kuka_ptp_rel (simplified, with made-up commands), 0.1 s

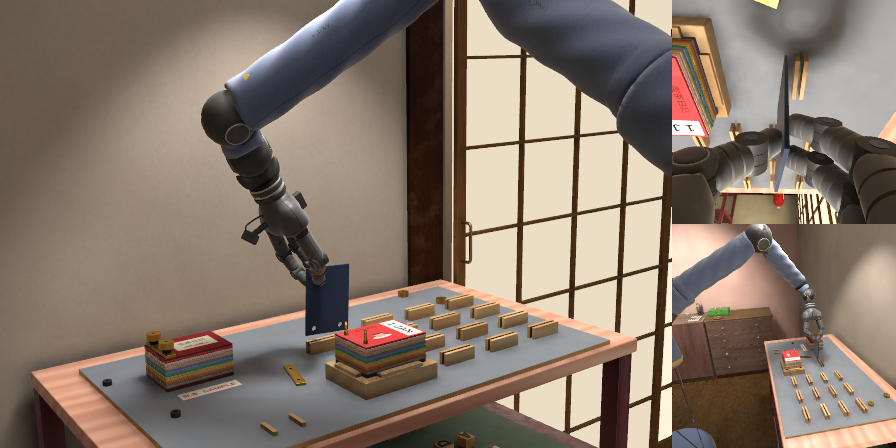R joints -45 141 9 87 -74 27 158, 671 -739 171, -33 -35 -88, 69 -72 3, 0, tips 0 -11 176, 15 10 177, -15 9 178. Torso joints 618. Base. Camera 377 673 552, 17 -97 -20, -99 -17 -2

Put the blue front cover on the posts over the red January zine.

PTP_REL {A1 3.26, A2 -1.06, A3 -0.03, A4 2.16, A5 0.35, A6 -2.27, A7 -0.45}
